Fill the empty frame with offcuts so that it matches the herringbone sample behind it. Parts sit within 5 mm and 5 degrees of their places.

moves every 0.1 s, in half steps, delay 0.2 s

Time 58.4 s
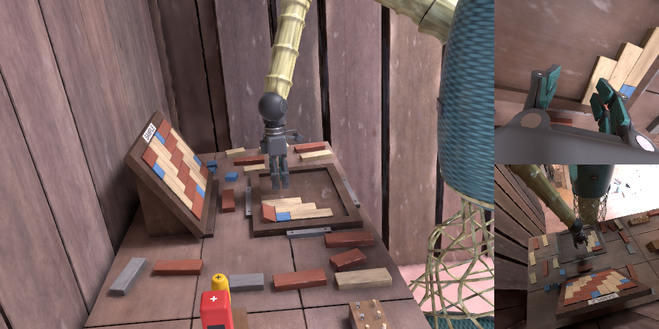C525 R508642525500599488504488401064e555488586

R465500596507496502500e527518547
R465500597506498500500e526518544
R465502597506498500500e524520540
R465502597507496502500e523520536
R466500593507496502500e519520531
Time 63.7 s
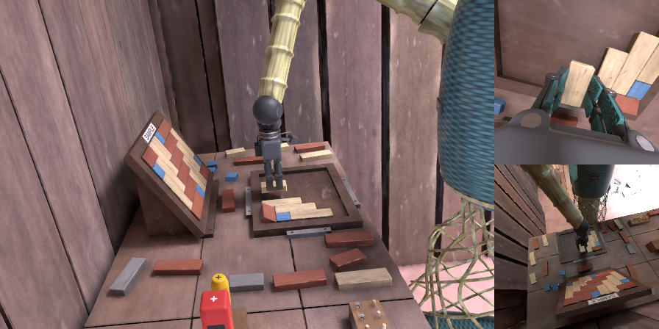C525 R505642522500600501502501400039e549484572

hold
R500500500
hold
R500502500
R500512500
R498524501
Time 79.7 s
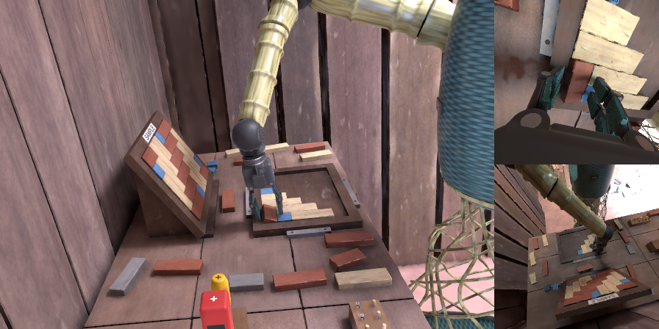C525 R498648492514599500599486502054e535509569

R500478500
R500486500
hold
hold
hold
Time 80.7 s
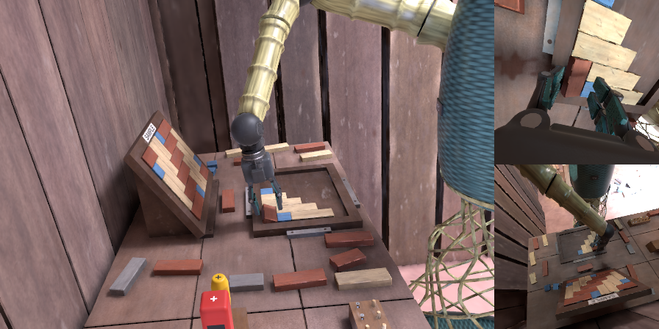C525 R498644492514599500599486502054e536507569

R502514499
R507506502
R511502500
R511500500
R511500500e501500504
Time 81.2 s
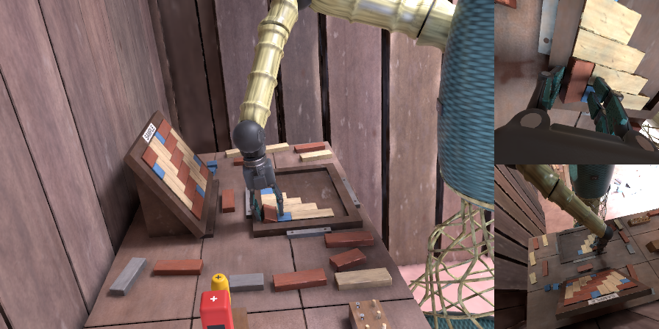C525 R499649492514599500599486502054e535510568

R511500500e501504508
R511500500e501500502
Re500500500
R502500499
hold
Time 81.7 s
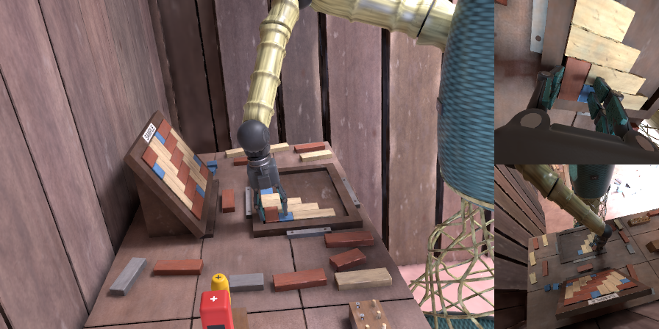C525 R502649492514599500599486502054e535509569

hold
R496494500
R496486500
R506474500
R525466499501500502500
R557472497501500508500
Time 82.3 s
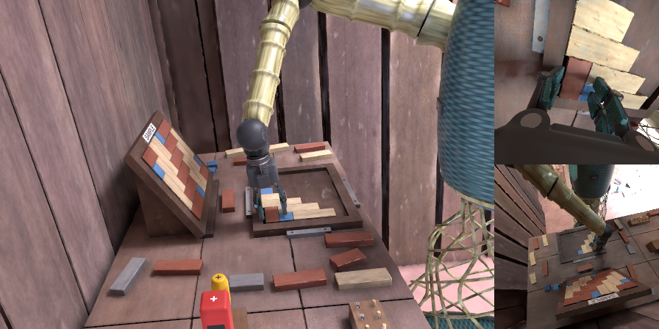C525 R501648492514599500599486502054e536509569

R587486496500500515500e523436487
R602496496499500520500e521434472
R604498498499500520500e517432455
R602498496499500520500e512442448
R598500498501500519500e504468462
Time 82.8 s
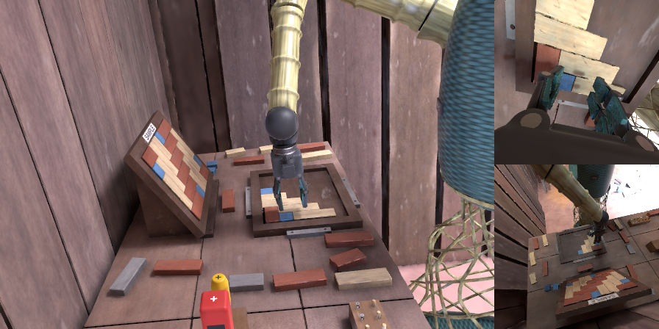C525 R519643491503600500600497502054e541494566

R577510500500500515500
R549518500498500512500
R523518498500500506500
R507510497
hold
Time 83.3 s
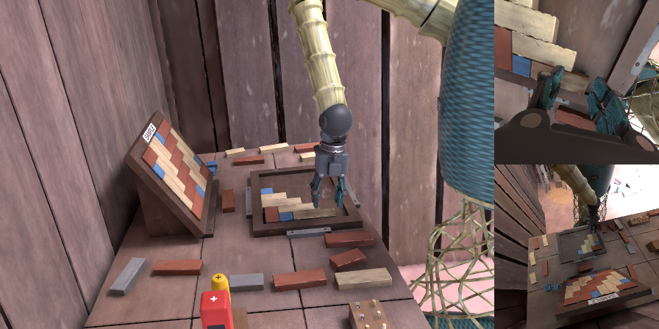C525 R541644491486599499599514502054e541489560

hold
hold
hold
hold
R494508500
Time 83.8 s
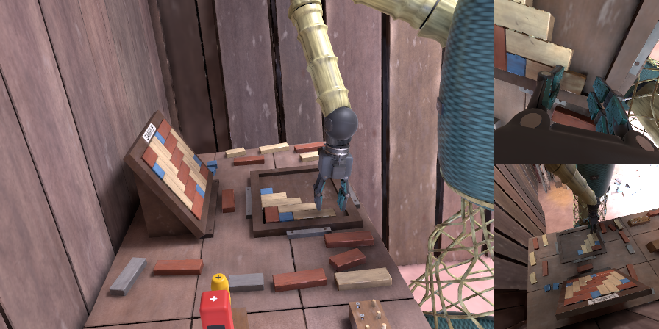C525 R542646490486599500599514502054e540491559

R491518504
R491518504498500501500
R494510500
R491504499
R487502499
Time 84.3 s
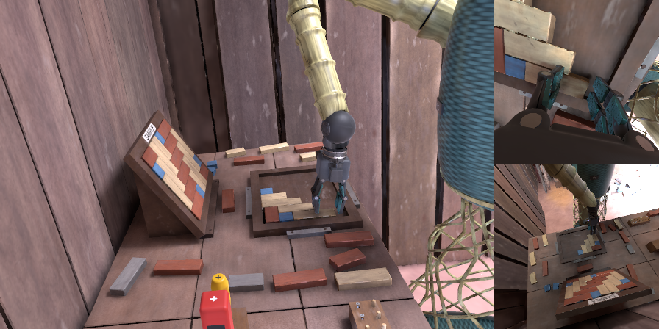C525 R540649491486599499599514502054e539494560

R487502499
R488500498
R491500499
hold
R496500500
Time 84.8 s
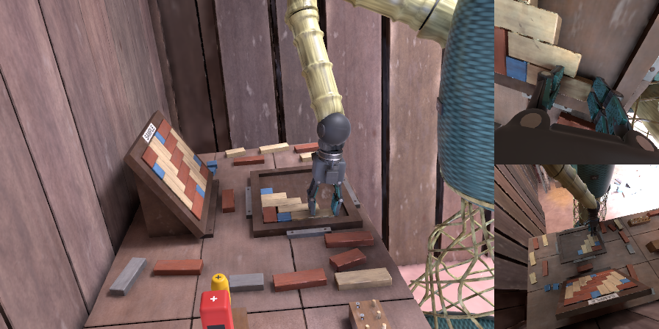C525 R538649491485599499599515502054e538494559

hold
hold
R500492500
R501484502501500502503
R497470510501502502500
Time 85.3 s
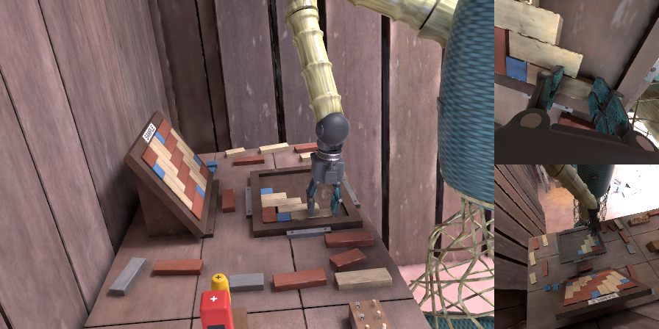C525 R537649491486599499599514502055e538493559

R491462521500506500507
R480472547497516499500
R468488571497526497510
R462498584496532495500
R462500584497534497500
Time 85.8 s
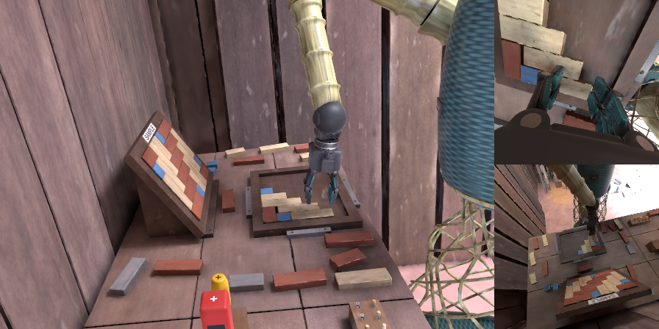C525 R535642496485599500599515496054e544486564

R463500581497536497500e537502567
R463500581497536497500e536504565
R462500584497534497500e536502559
R463500586499534496500e535504555
R462500584499536496500e535508555
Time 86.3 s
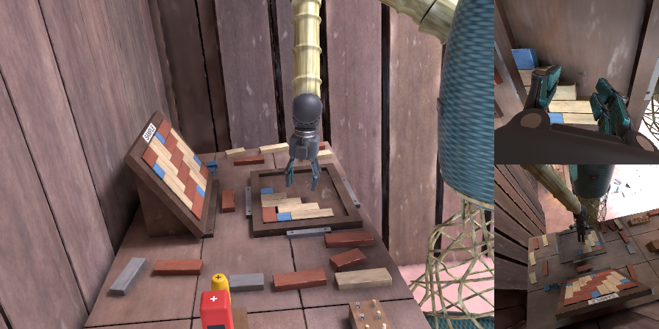C525 R525642519489599499593510464064e555485582

R461500582499536496500e534510553
R461500582499534496500e532512550
R463500581499534498500e531514546
R463500581499534498500e528516545
R462500584499536496500e527518541
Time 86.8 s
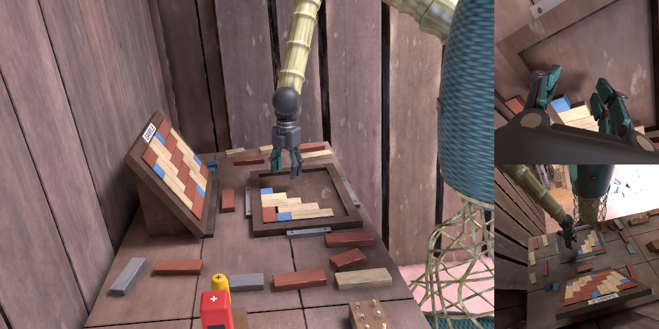C525 R514642543493600499576505435064e565488598

R462500584499536496500e525520537
R461500582499534498500e522522534
R461500582501534497500e519520531
R462500584501534497500e515522526
R462500584501534497500e513522523
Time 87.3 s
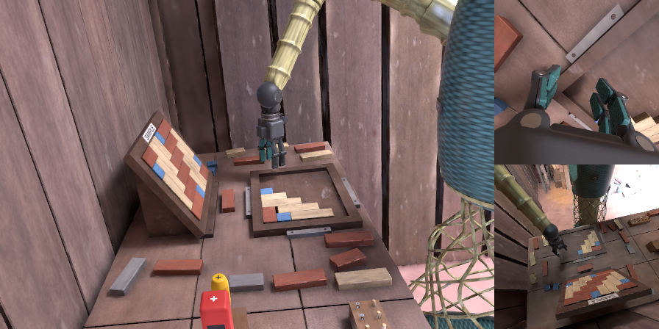C525 R504642566495600499550502413064e573493610

R462500584501536497500e510522520
R463500581501536497500
R464502579501534497500
R470506566501530497500
R477510550501524497500
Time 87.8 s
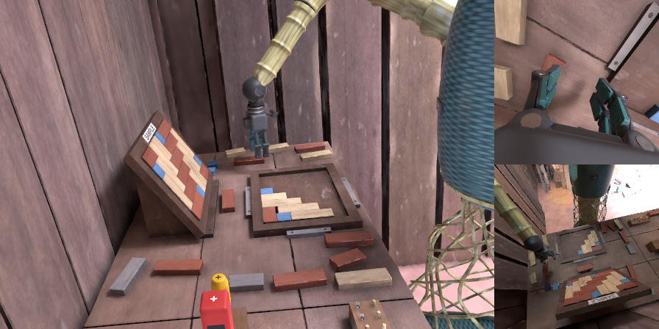C525 R494642590499600500518500402064e576500616

R487510527502514499500
R496508506
hold
R501498497
hold
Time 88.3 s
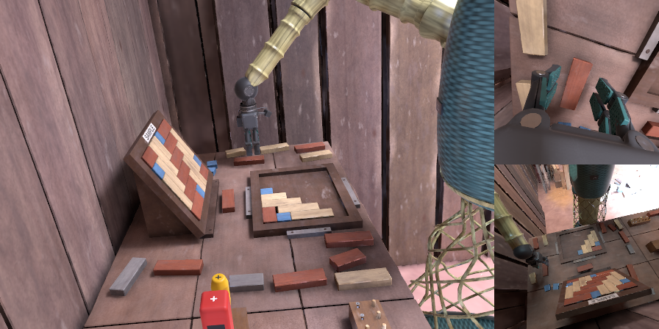C525 R489645601501600500500500400064e574504617

hold
R502520499500502500488e498516505
R504538499500504500500
R504538499
R501526497
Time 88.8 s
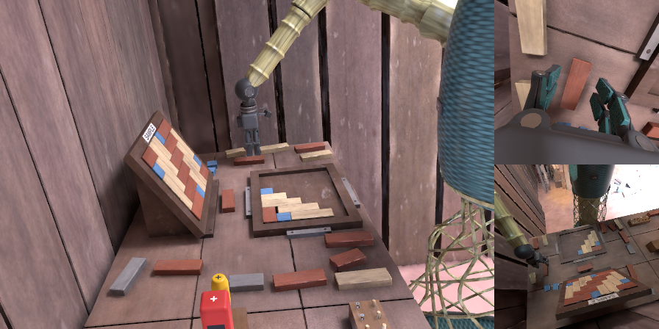C525 R489646601500600500499500400064e574505617

R501510497
hold
R500500500500500500460
R500500500500500500460
R499500498500500500460
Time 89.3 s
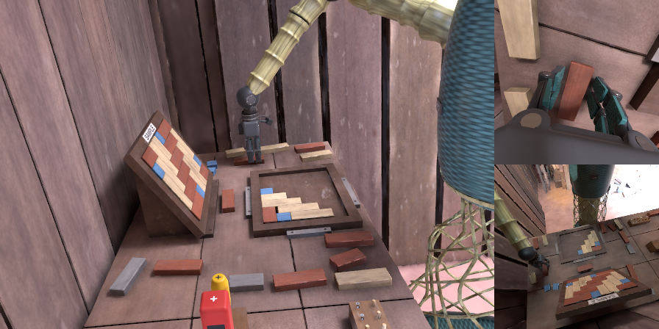C525 R489652601500600500498500400052e572509617

hold
hold
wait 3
R502488499
R502476499
R499466498
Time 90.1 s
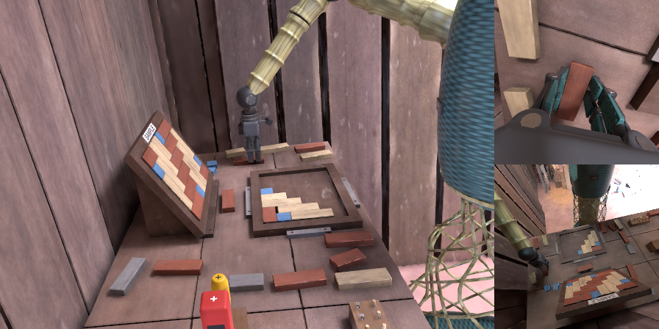C525 R489652601500600500498500400039e571509617

R500462496500496500500
R500462489500486500500e518484508
R502466482500474500500
R505476474500468500500
R506484467500466500500
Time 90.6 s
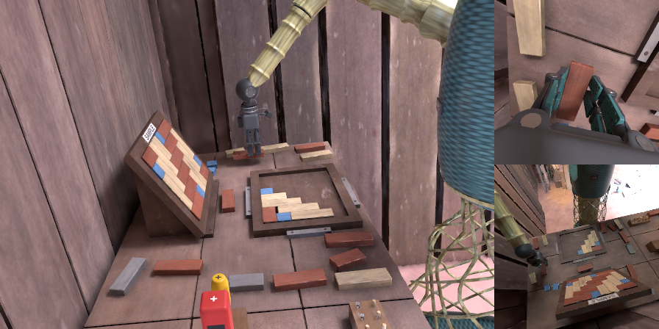C525 R489644600500600500503500400039e575504617

R507490463500464500500
R506496461498464501500e503502501
R507498463498464501500e501506502
R509498462500464500500e498504501
R506498461500466500500
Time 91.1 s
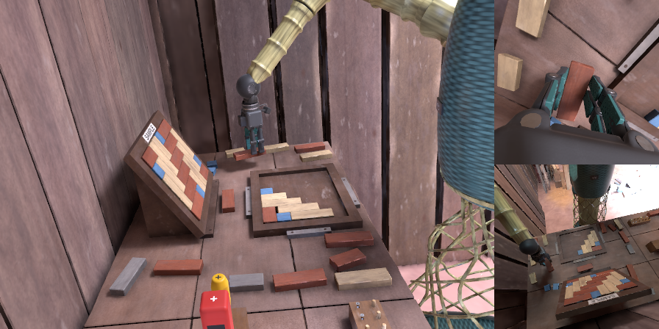C525 R491640591500600500536500407039e576502617

R506500461500466500500
R508500460498464501500
R509498462498464501500
R509498462500464500500
R506498461500464500500e491504495
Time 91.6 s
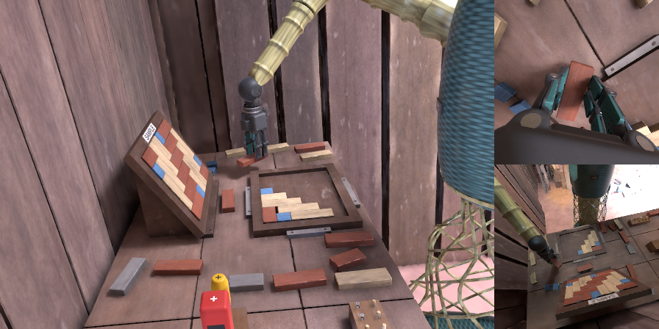C525 R493640581500600500565500424039e575502616

R506498461500464500500e493508498
R509500462500464500500
R509500462498464501500
R506498461497464499500
R506498461500466500500
